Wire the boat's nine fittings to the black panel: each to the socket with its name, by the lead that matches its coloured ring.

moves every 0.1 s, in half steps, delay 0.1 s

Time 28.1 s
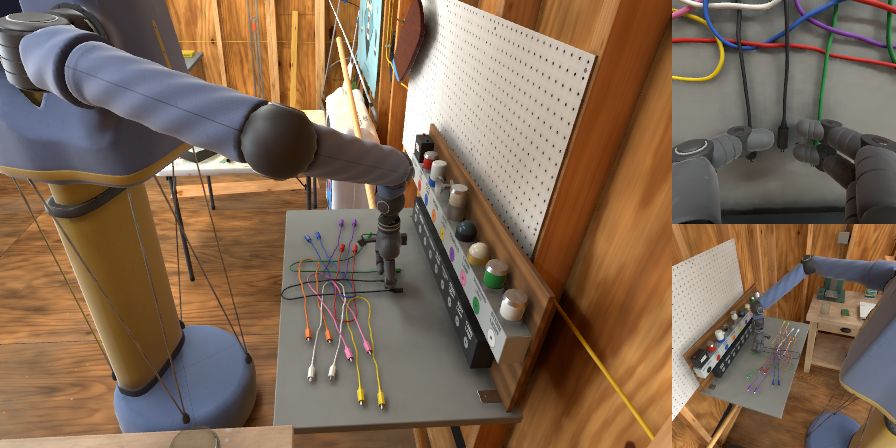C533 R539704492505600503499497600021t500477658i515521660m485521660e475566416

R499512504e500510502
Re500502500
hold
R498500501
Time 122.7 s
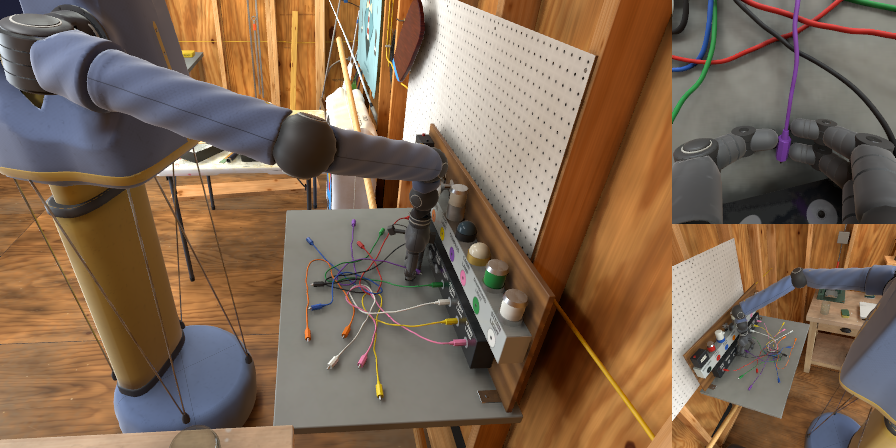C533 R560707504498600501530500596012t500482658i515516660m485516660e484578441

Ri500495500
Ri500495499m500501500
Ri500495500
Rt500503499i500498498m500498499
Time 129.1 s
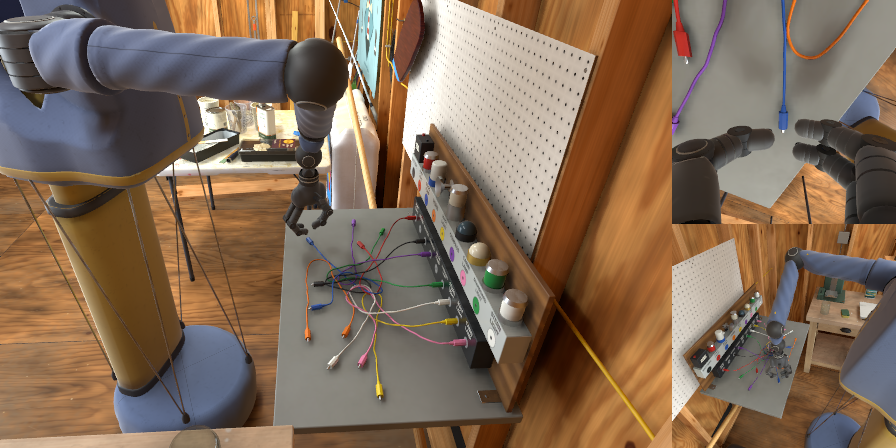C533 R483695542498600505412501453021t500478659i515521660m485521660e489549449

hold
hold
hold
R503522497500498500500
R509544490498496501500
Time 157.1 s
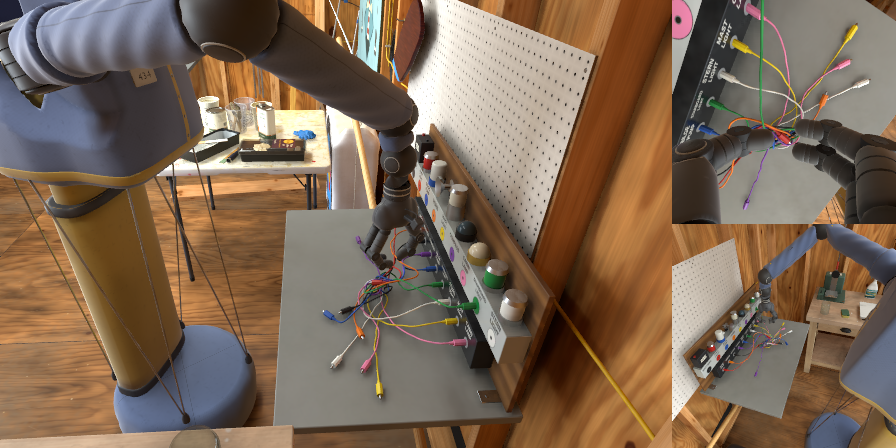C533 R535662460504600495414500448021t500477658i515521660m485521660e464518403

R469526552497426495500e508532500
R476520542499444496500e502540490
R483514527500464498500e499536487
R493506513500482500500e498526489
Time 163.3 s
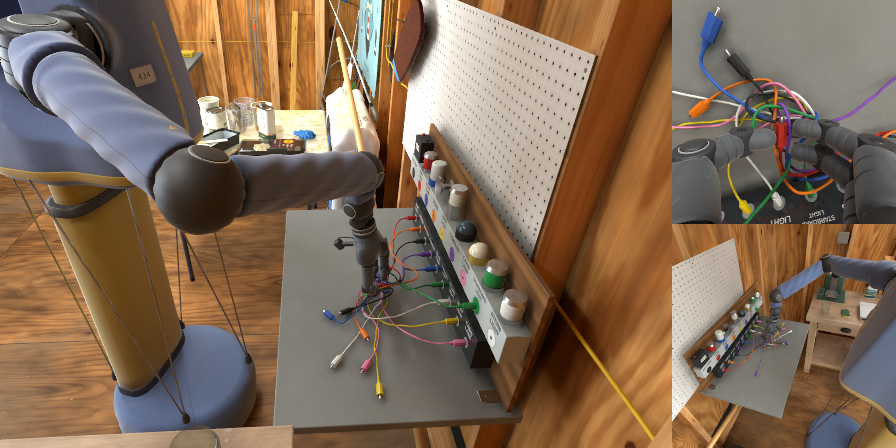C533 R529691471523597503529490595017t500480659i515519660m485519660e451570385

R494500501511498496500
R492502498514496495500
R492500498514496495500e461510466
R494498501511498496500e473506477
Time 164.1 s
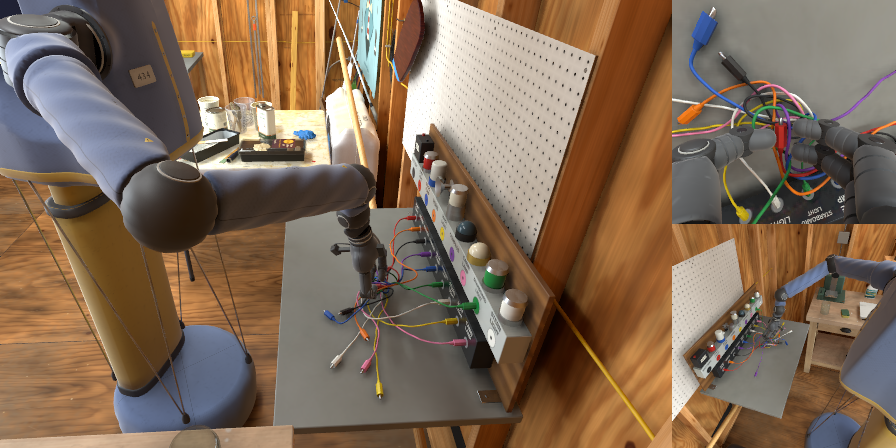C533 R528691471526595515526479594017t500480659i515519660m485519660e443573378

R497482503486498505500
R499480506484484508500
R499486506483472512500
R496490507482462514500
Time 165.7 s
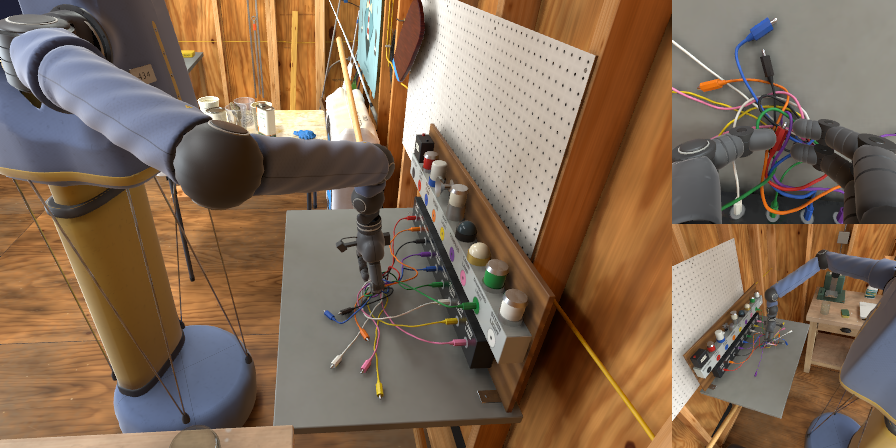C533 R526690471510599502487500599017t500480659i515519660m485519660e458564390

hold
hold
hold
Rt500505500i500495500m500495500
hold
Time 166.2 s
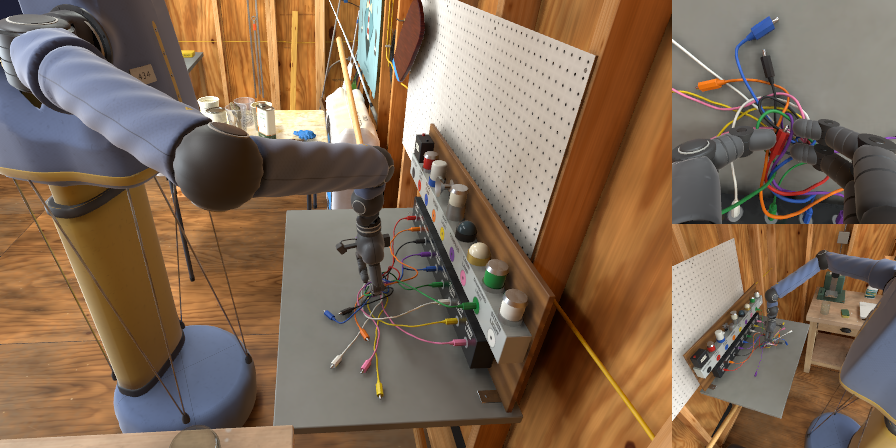C533 R526691471510599502486500599017t500480659i515519660m485519660e457564390

Rt500505500i500495500m500495500
Rt500499500i500495500m500495500
Ri500495500m500494500
Ri500495500m500494499
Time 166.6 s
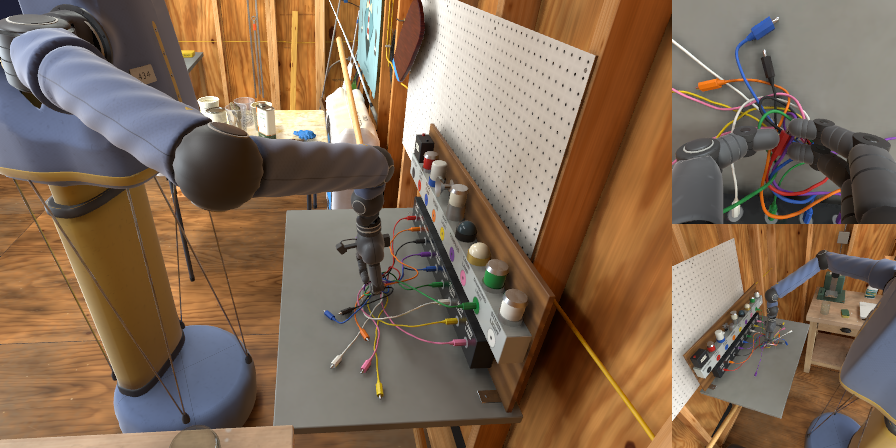C533 R526691471510599502486500599009t500483660i515513660m485515661e457564390

Rt500500499i500495500m500494499
Ri500495500m500494499
Ri500495499m500494499
Ri500495500m500495500
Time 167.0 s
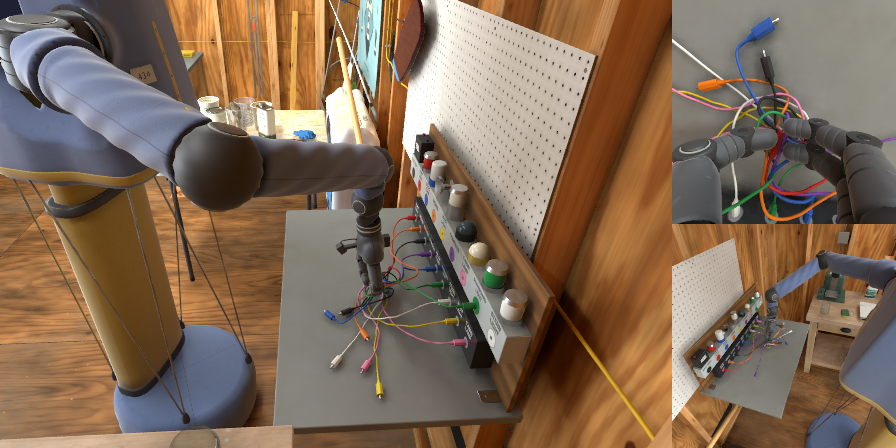C533 R526691471510599502486500599005t500481659i515508660m485509660e457564390

Rt500503499i500499499m500499499
R498500501t500507497i500497498m500498498
Rt500509496i500496497m500496497
Rt500508497i500495498m500495498
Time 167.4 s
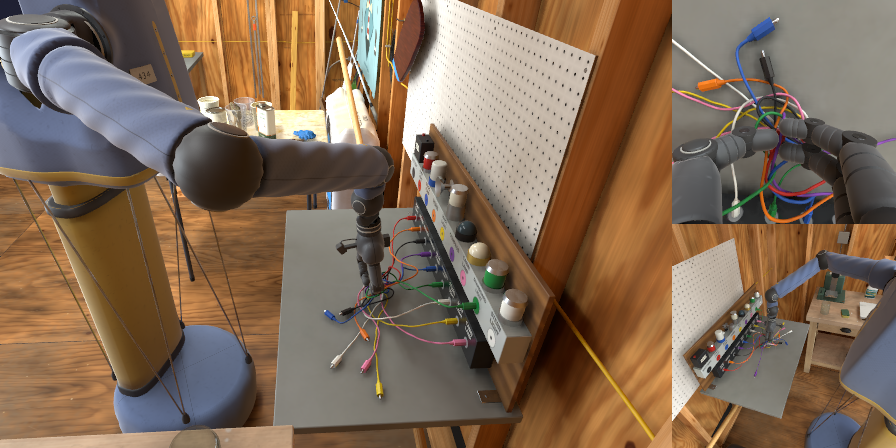C533 R526691471510599502486500599000t500484658i515504659m485505659e457564390

R499496504i500496498m500495498
Rt500505499i500497499m500495498
Rt500505498i500497499m500494498
hold
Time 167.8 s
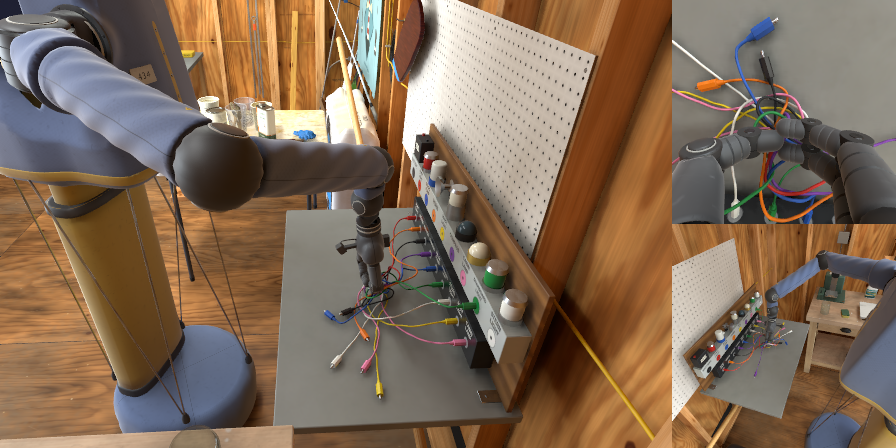C533 R526691471510599502486500599000t500488657i515501658m485504659e457565390

Ri500496499m500494497
Rt500506497
R500490502500504500500t500504498i500498499m500496497
R500476502500516500500t500498499i500508500m500504499
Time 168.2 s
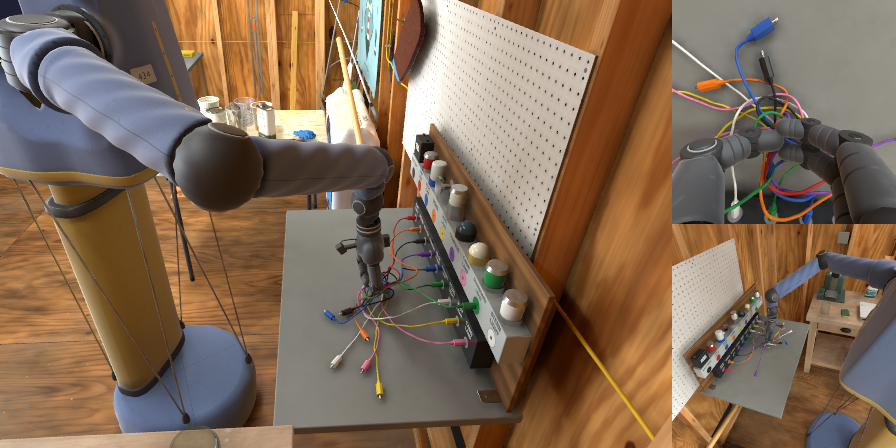C533 R526691471510599502486500599000t500488657i515500659m485504660e457565390

R498466501498524500500t500490502i500514500m500515500
R498464501498526500500t500487501i500520501m500519500
R499472504500520500500t500488502i500521502m500518501
R499484504t500494500i500513501m500509500
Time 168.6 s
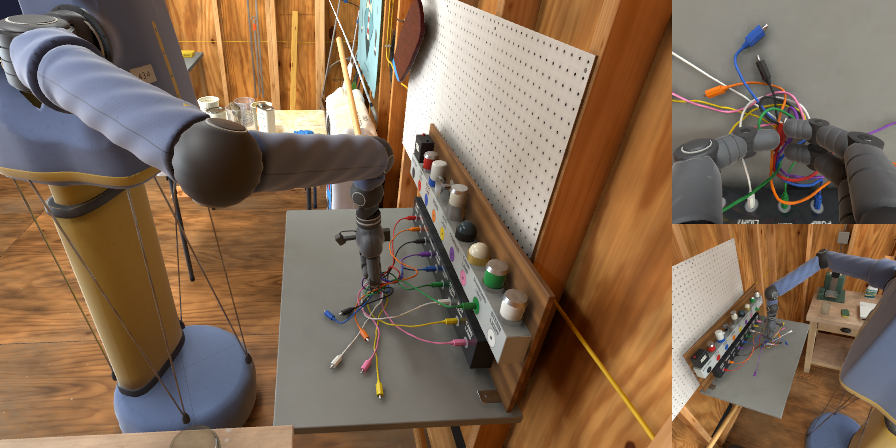C533 R526685471511599500501500600010t500481658i515511659m485515660e457562390

Rt500498500
Ri500501500
hold
R498502501499498506500t500503500
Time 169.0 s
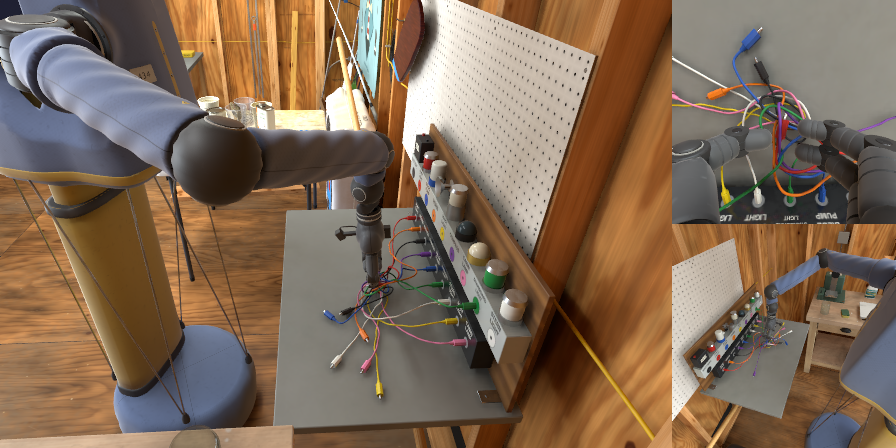C533 R526683471511599500505500600026t500475658i515524660m485524660e457562390

R498508501494492515500t500508498i500496499m500496499
R497514503488484526500t500501500i500499500m500499500e555480564
R495522505484478535500t500506497i500494498m500494498e578460598
R497522505484478533500t500499501i500498501m500498501e573470601
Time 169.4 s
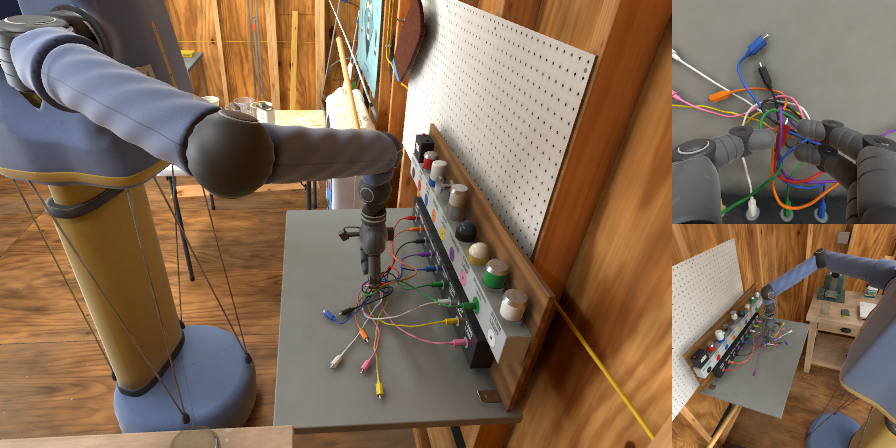C533 R525686470500600496499504600019t500480657i515522659m485522659e463560397

R497520503488484524500t500502499i500497499m500497499e550486577
R494518501493492513500t500497502i500500501m500500501e531492550
R496516499t500498501e518496529
R498512501m500501501e510500517
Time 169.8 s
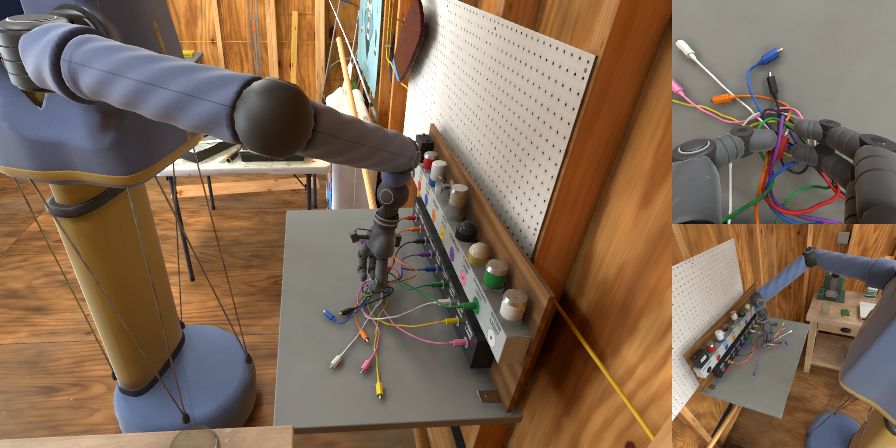C533 R525691470483598487486511598016t500480657i515519659m485519659e474555413

hold
R500498502
hold
R499498504
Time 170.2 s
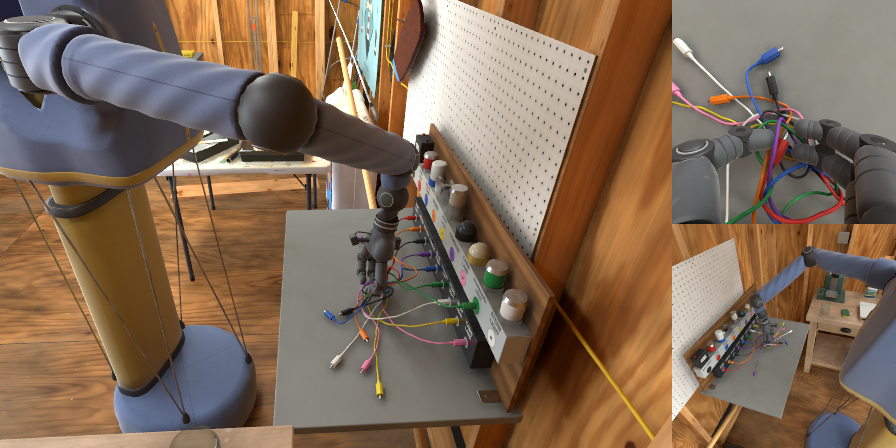C533 R524693470482597486486511598019t500479658i515520660m485520660e476554415

R499498504
hold
Rt500503500i500497500m500497500
R500498502t500505500i500495500m500495500e504496507
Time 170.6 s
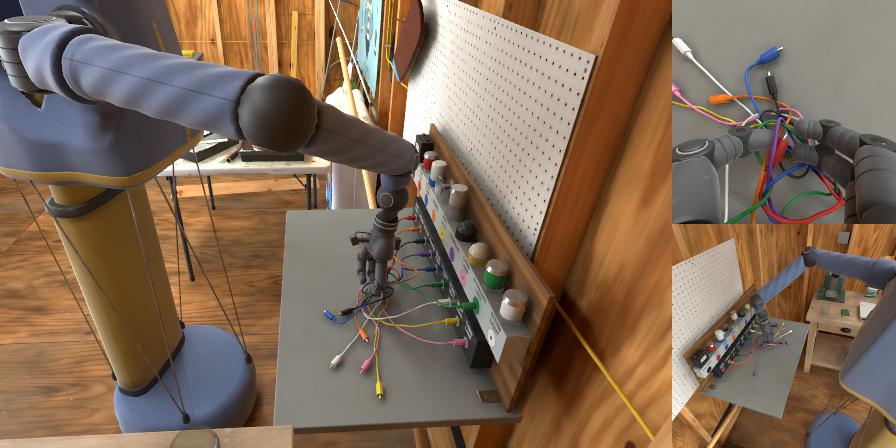C533 R524693470482598486486511598019t500479658i515520660m485520660e476554415

Re509488512
R500498502t500504500i500495500m500495500
Rt500503500i500495500m500495500
Rt500503500i500495500m500495500
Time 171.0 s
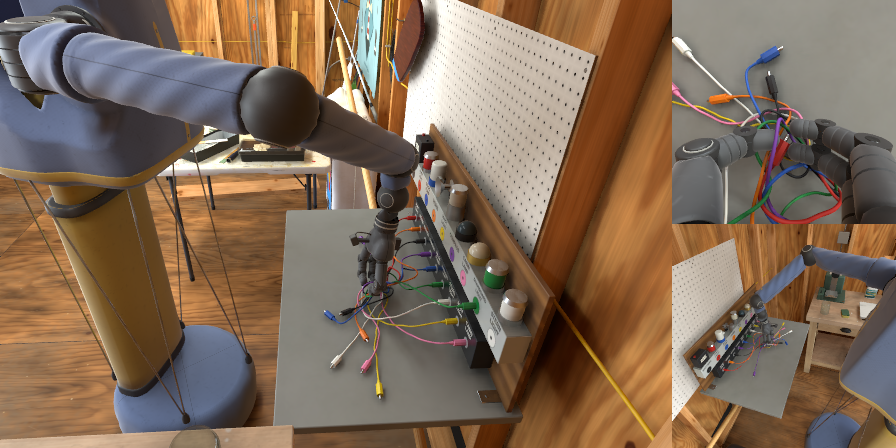C533 R525693470482597486486511598009t500484658i515514660m485515660e476552416

Rt500498500i500495500m500500499
Ri500495500m500501499
Ri500495500
Ri500495500
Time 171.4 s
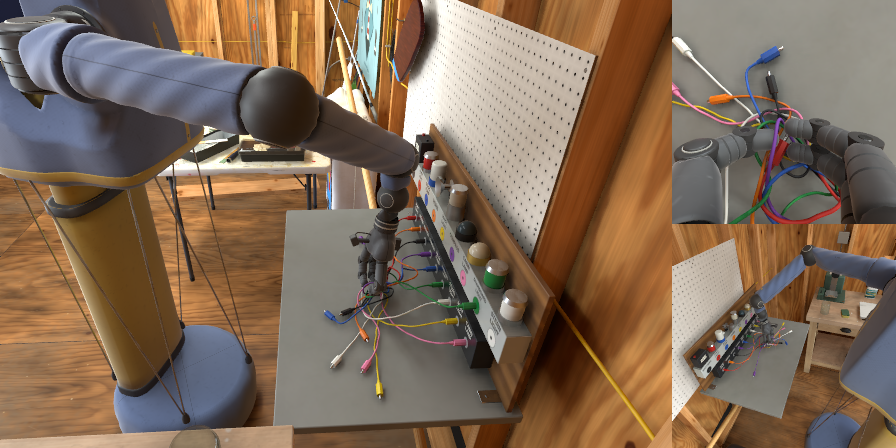C533 R525693470483598486486511598007t500482659i515509660m485515660e476552416

Ri500495500
Rt500503500i500500499m500499500
Rt500506498i500498498m500496499
Rt500506500i500498500m500495500
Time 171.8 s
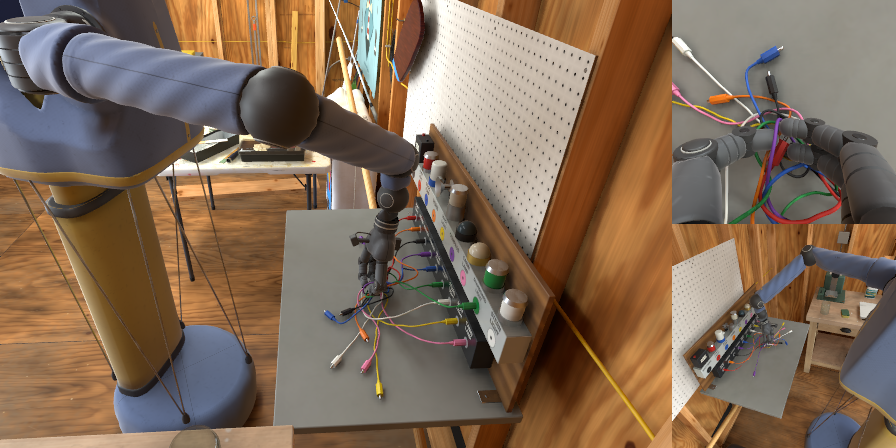C533 R525693470483598486486511598004t500483659i515505660m485515660e476552416

Rt500501500i500500501m500499500
Rt500504498i500497499m500496498
Rt500508495i500494497m500493496
Rt500509495m500492496
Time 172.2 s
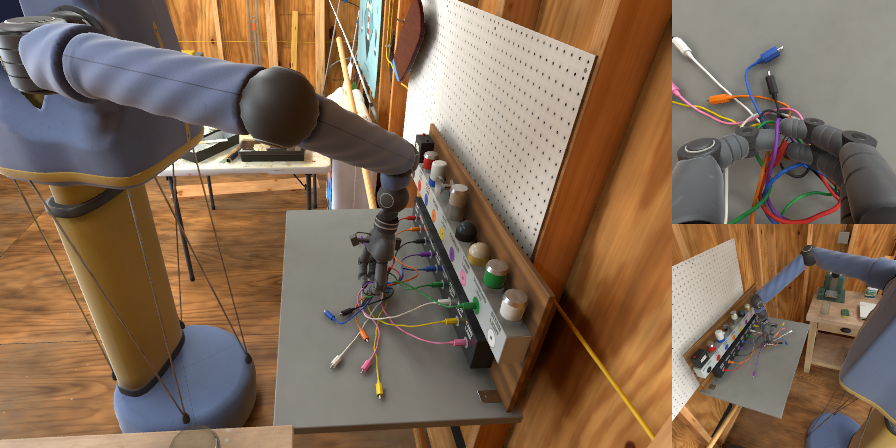C533 R525693470483598486486511598000t500486658i515503659m485514660e476552416

hold
Rt500508496i500497498
Rm500491496
R495496503t500505497i500499500m500493497
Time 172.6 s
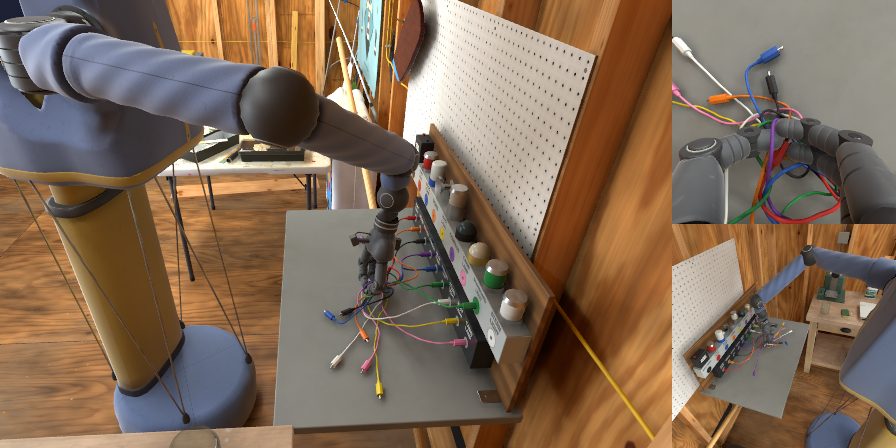C533 R525693470483598486486511598000t500487658i515499658m485514660e476552416

R486494507500502500500t500503498i500501501m500495498
R477492511500504500500
R474492514502506500500
R474492516502508500500t500504498
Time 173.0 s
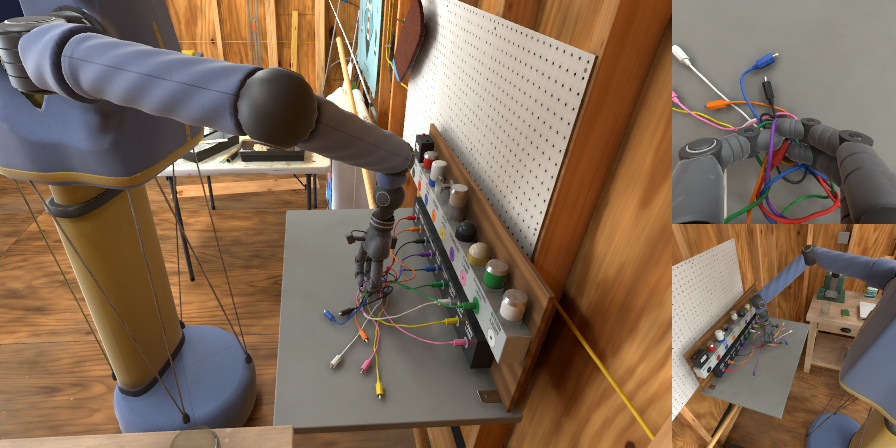C533 R522692471482598487488511599000t500487658i515500658m485514660e476552414

R473496520504512499500
R476500525504516499500i500499500m500494498
R477504529504518499500t500505498
R478506532505518497500t500506497i500498499
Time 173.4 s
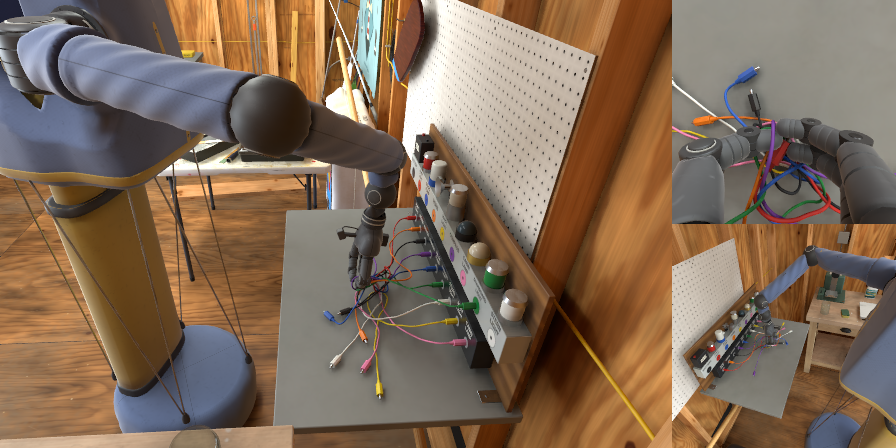C533 R516692476482598492498508600000t500487659i515500658m485514661e473554411

R479506530505518497500m500493497
R479504530505520497500t500507495i500497498m500492496
R479504530505518497500t500508495m500491496e491516488
R484504525505514497500i500496498
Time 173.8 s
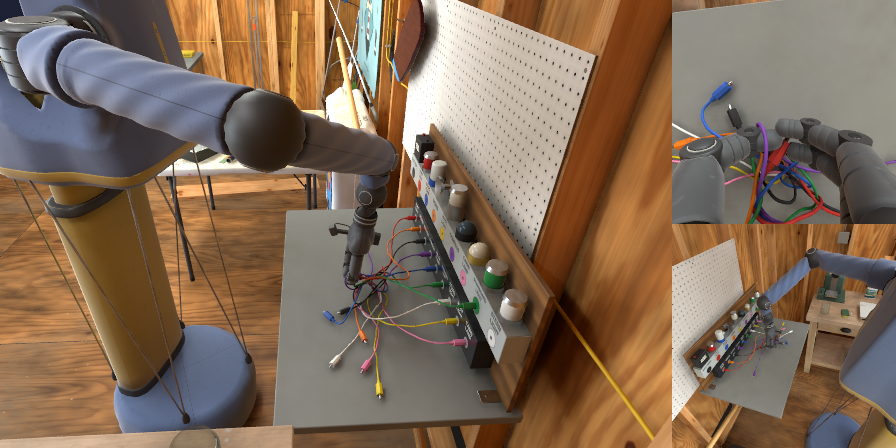C533 R512694482484599497512505599000t500487659i515499658m485514661e471558408

R492500515502508499500
hold
R497498503
hold
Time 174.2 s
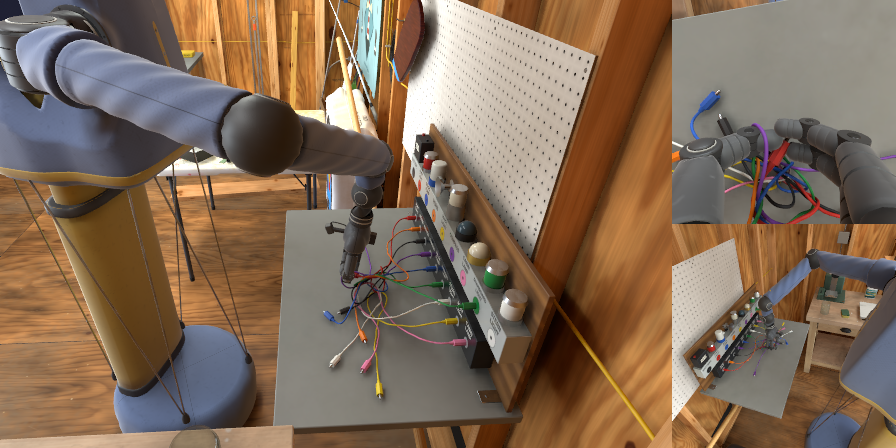C533 R511694485485599500517503598000t500487659i515499658m485514661e470559407

R497498505500502500500
R490498516500508498500
R483500529500514498500
R480500532501516496500
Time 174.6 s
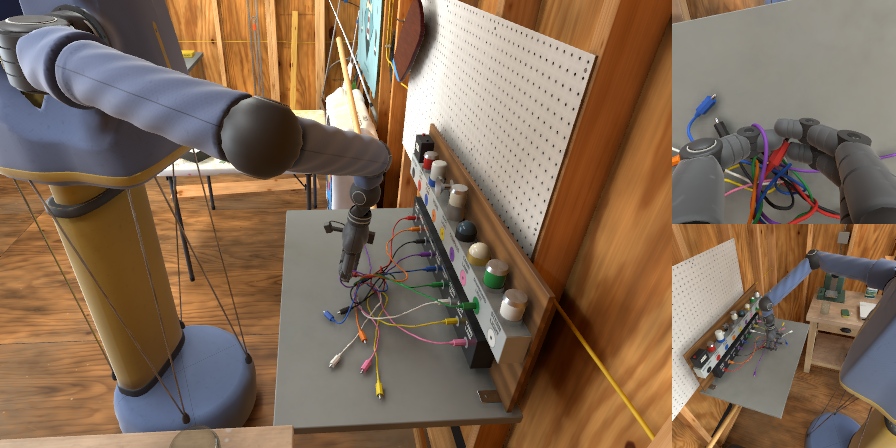C533 R509695487485599501521503598000t500487659i515499658m485514661e470560406

R480500534501518496500
R480502534503518497500
R482504535503514497500
R480506534501512496500
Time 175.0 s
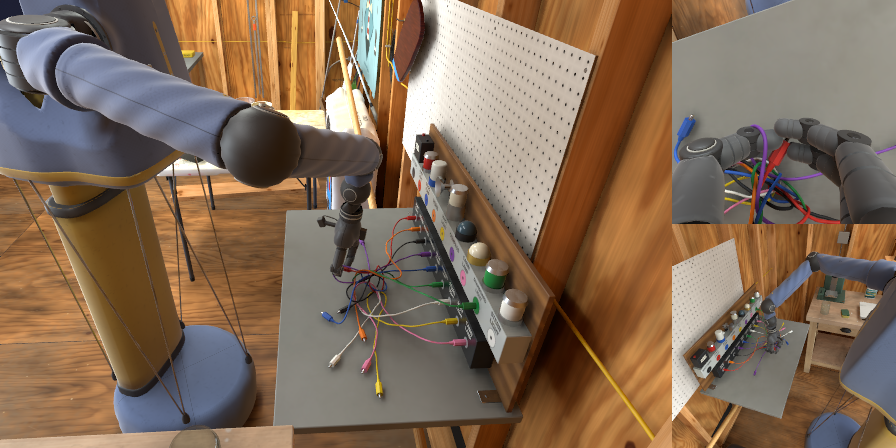C533 R506696494488599504534501594000t500487659i515499658m485514661e470564406

R480508534499512496500
R480510534499510496500e507512514
R480512534499508498500
R481512530499506498500
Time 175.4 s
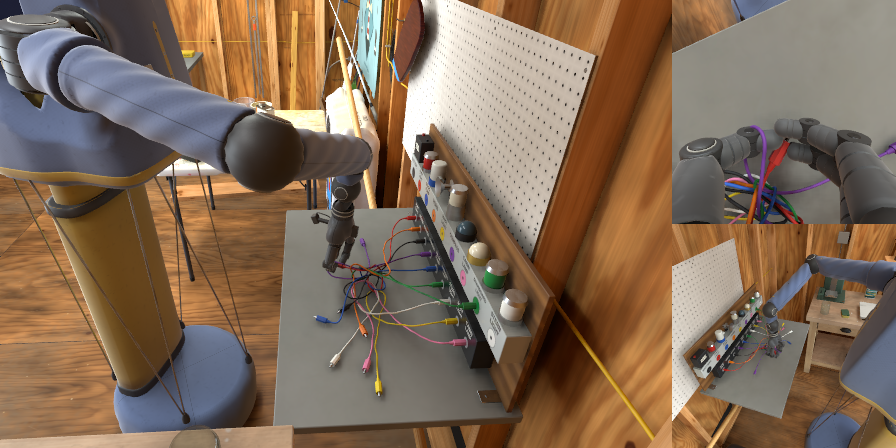C533 R502698501491600504541500591000t500487659i515499658m485514661e470567408

R481510526499506496500
hold
R494502507
hold
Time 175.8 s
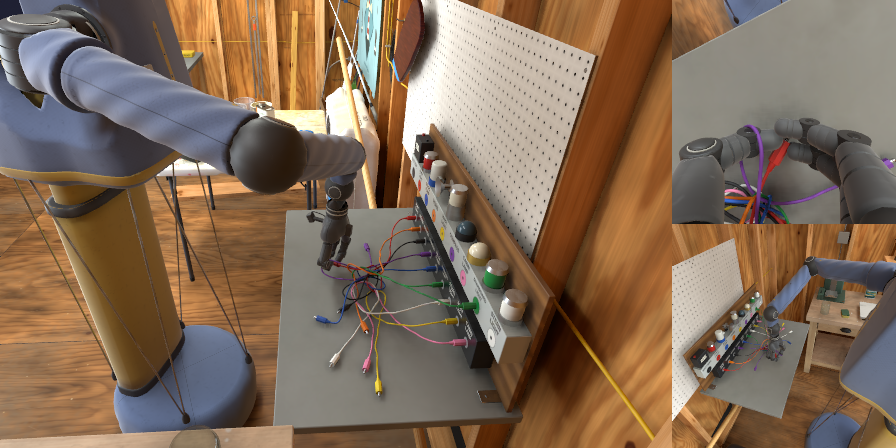C533 R500700505493600504544500590000t500487659i515499658m485514661e472569411

R498498501
hold
R497500505t500512493i500495497m500488494
R493504513498502500500t500517488i500490493m500483490
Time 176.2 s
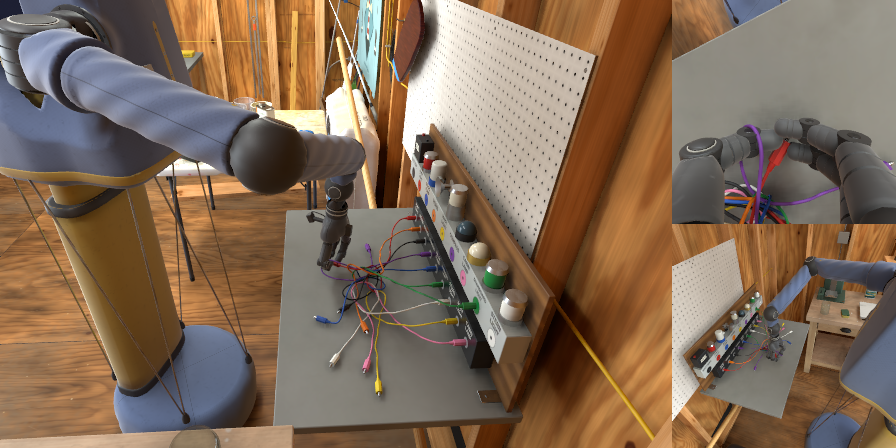C533 R500700505493600504544500590000t500487659i515499658m485514661e472570411

R489506520497502497500t500519487i500489492m500482490
R486508525497502495500
R483510527497502495500
R484510525497504495500m500481490
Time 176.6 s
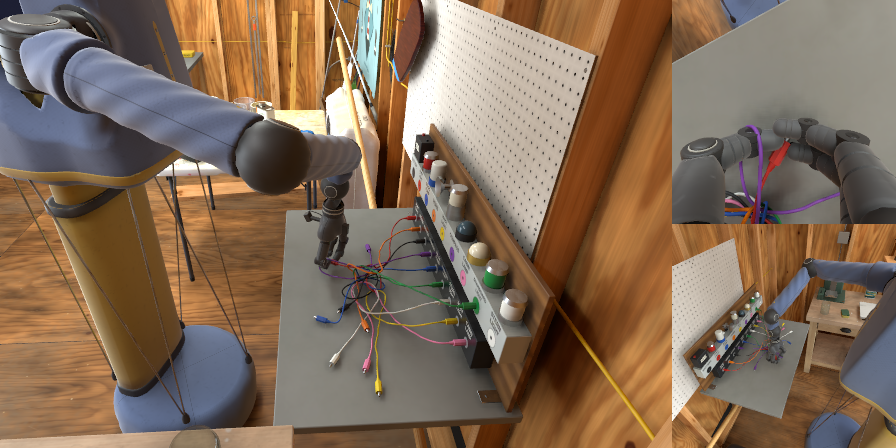C533 R498702509495600502545500589000t500488658i515497657m485514661e473571413

R487510522
R494512515497502495500
R500514508
R503514503497500495500
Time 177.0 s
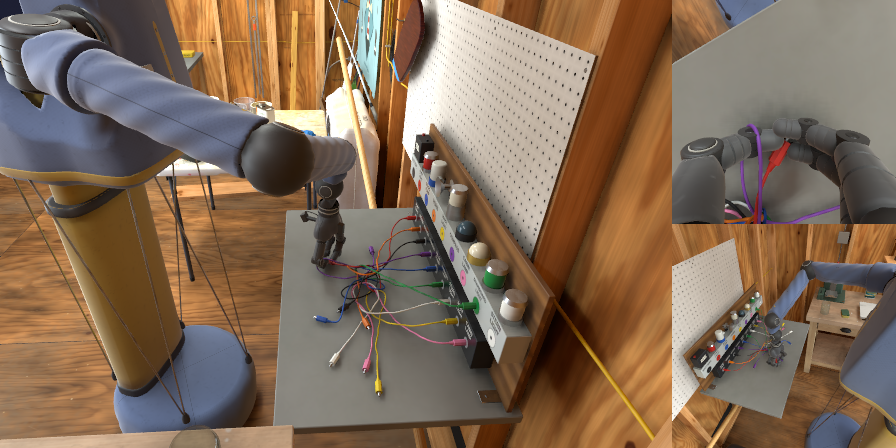C533 R496705512498600501547500588000t500488658i515497657m485514661e474574417

R504510499i500491493m500482490
R502504499t500509493i500501498m500490494
Rt500496498i500514501m500501498
Rt500488501i500520502m500508499
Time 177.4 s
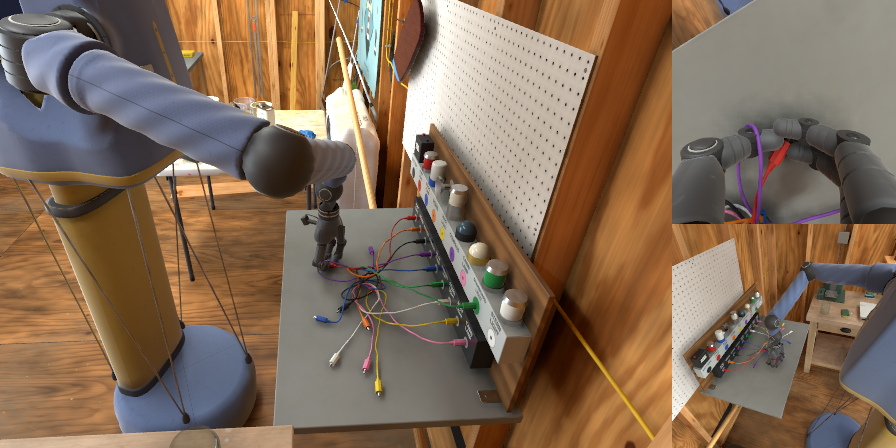C533 R497707512499600500547501588000t500488658i515499657m485514660e475575418

Rt500486502m500509500
Rt500488502i500515503m500508501
Rt500492500i500509501m500503500
Rm500501500
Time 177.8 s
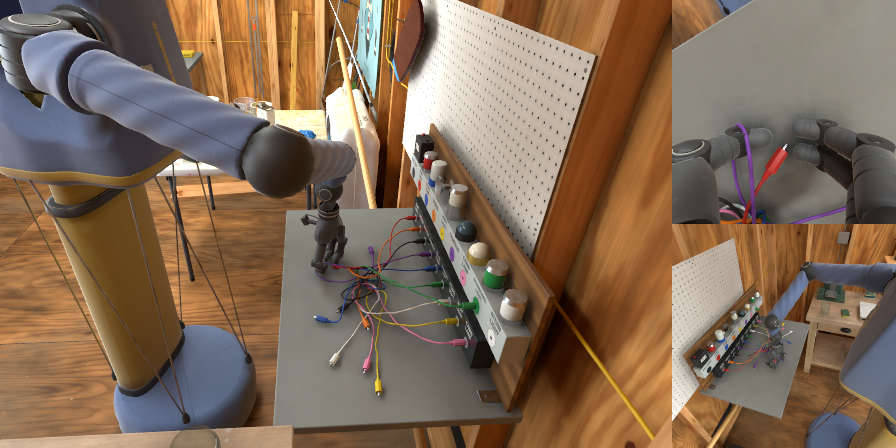C533 R497707512499600500547501588024t500474659i515518660m485523660e475575418

hold
Rt500499500i500501500
Rt500501500
Rt500502500
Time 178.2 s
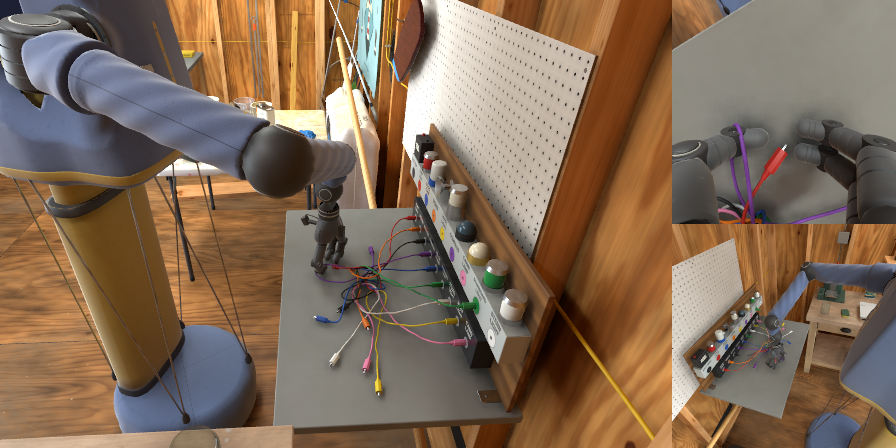C533 R497707512499600500547501588029t500471659i515522660m485523660e475575418

Rt500503500
Rt500503500
Rt500503500
hold
Rt500502500
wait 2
R498484500
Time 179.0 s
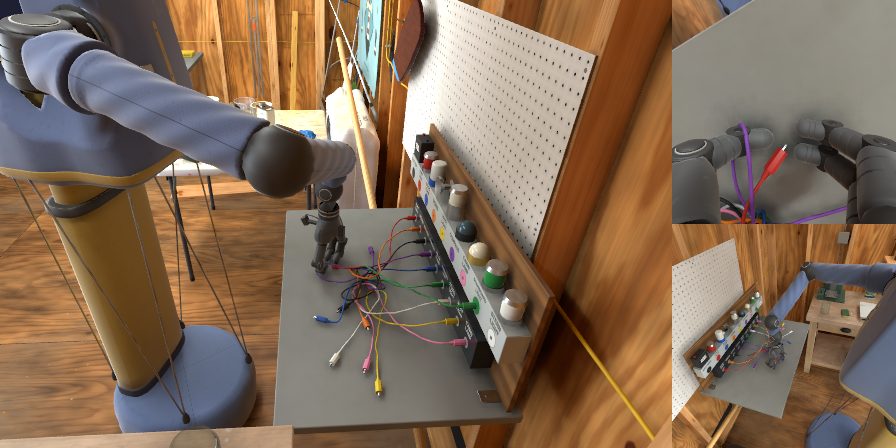C533 R497707512499600500547501588023t500477659i515522660m485523660e475575418

R495472495498502500500
R489470485491506504500e509472506
R481476475484508508500e519468525
R481478469476510513500t500499500e532446547
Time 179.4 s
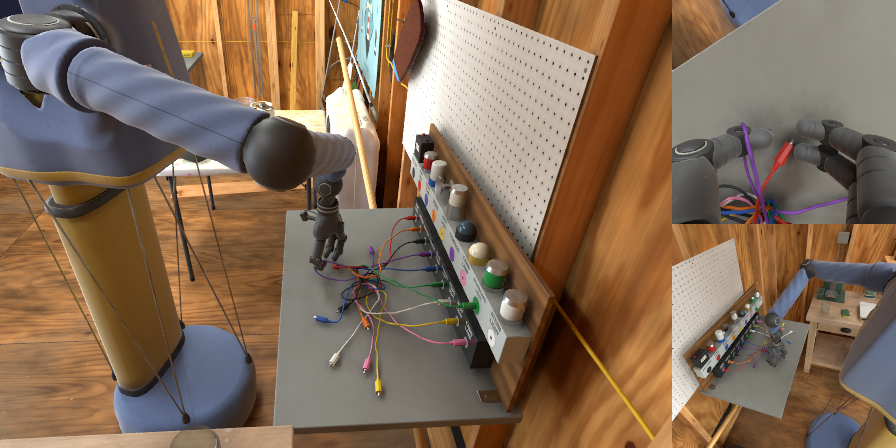C533 R496702509497600496549505587023t500477658i515522660m485523660e475572418

R481482460471514520500e546424576
R483480457463516524500e551418605
R486480454461518526500e549428616
R491480461468516523500
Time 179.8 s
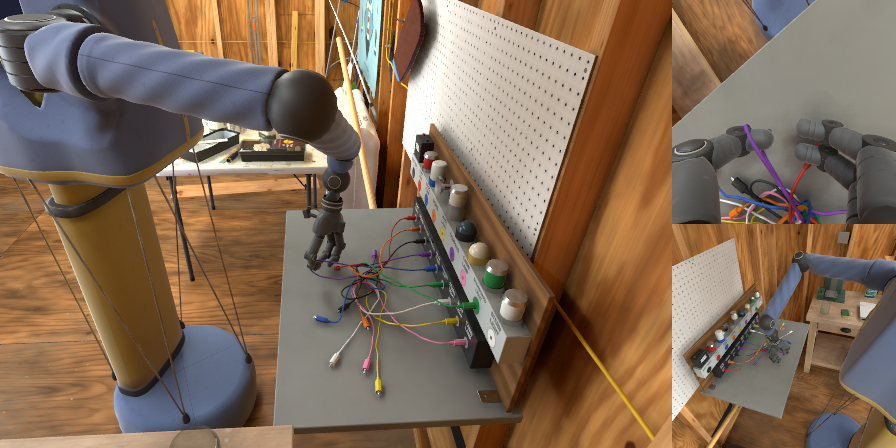C533 R492698499482595475555531577023t500477658i515522660m485523660e484557433

R492484471475512519500e526464582
R495490485485506511500t500499501e518468562
R499496498t500498501e510490529
hold
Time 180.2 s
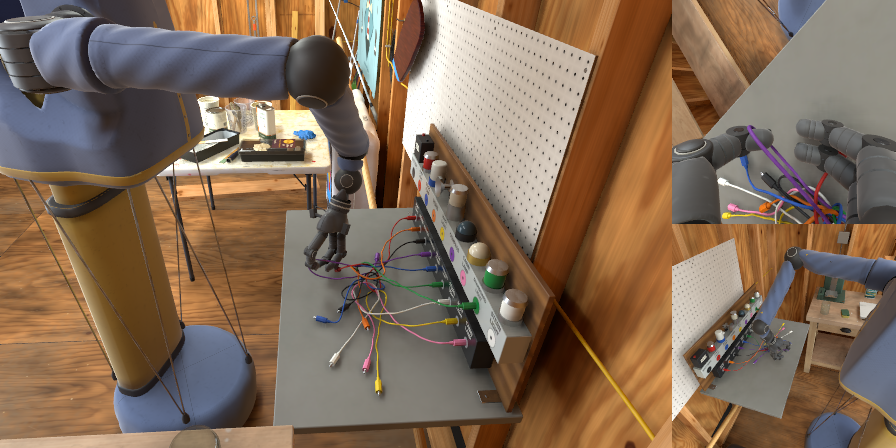C533 R491696493469588463556548567024t500477659i515522660m485523660e489548450

hold
hold
hold
R505498495500514500500t500499500
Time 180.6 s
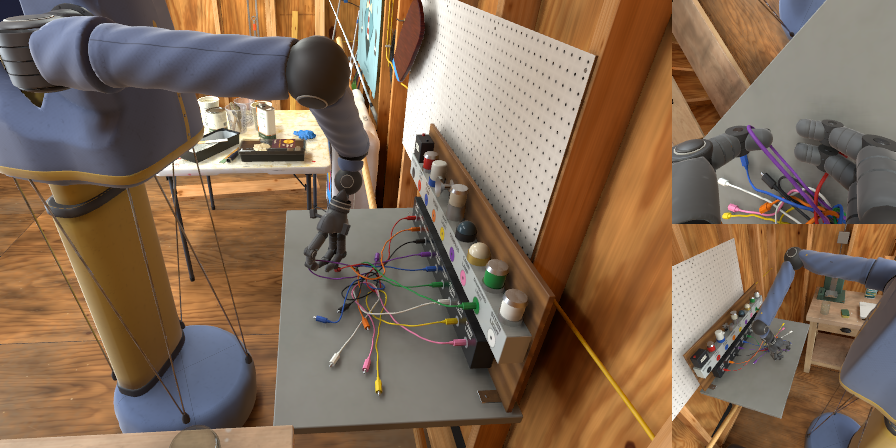C533 R491695493469587463556549567024t500476659i515522660m485523660e490548450

R509498486500530500500
R517500473500548500500
R518500467500560498500
R510492459500556498500e471514415
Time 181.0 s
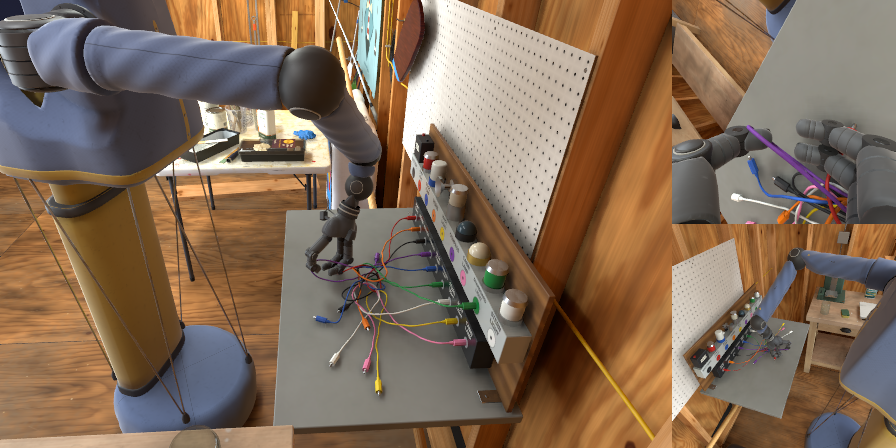C533 R494695489460587472572548549025t500475659i515522660m485523660e487550442

R499482459500546500500t500501500e469500423
R492476465500534500500m500499500
R488478471500524500500
R492484484
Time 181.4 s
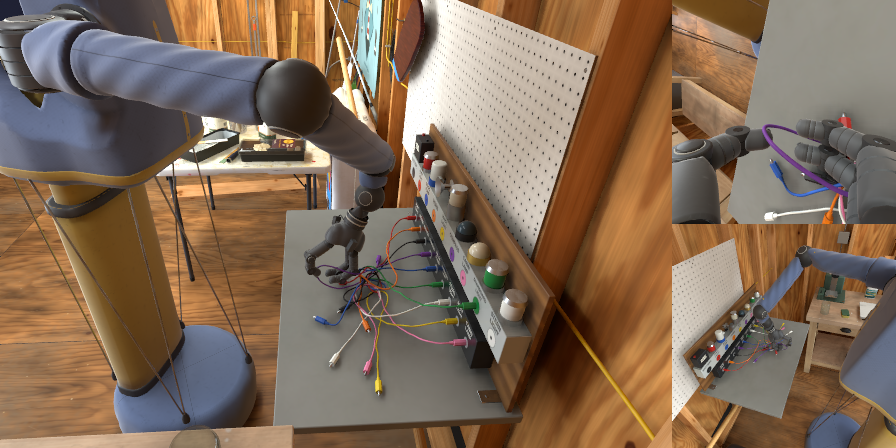C533 R493692481454588486584548524024t500476659i515522660m485523660e481551425

R495494495500504500500
hold
hold
hold
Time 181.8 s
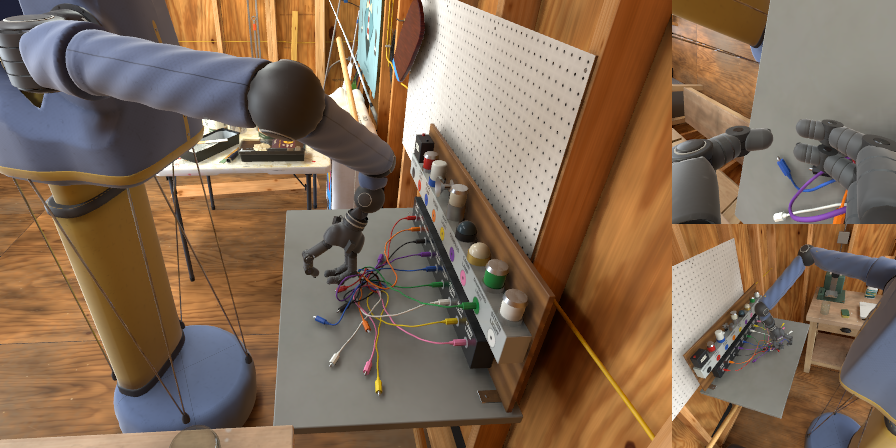C533 R492691479454588488585548521024t500476659i515522660m485522660e479551420

hold
hold
hold
R494480507502488492500
